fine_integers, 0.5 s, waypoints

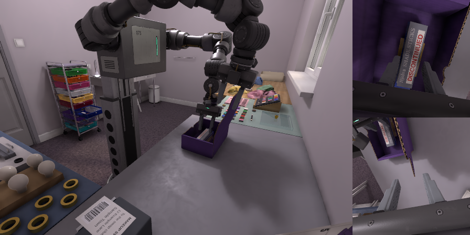R 610 -170 1024, -19 4 -98, 98 -4 -19, 44. L 492 -24 829, -1 -21 -98, -100 1 1, 43. Base. Camera 733 -733 1197, -46 80 -39, 86 50 2
60996,-17023,102364,-21468,-20609,1647,4387,49229,-2424,82914,20938,-21207,2134,4265,0,0,0

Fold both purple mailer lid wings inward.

61670,-16805,101636,-21459,-20692,2272,4387,48885,6702,90988,20630,-21638,1130,4565,-13,0,-6
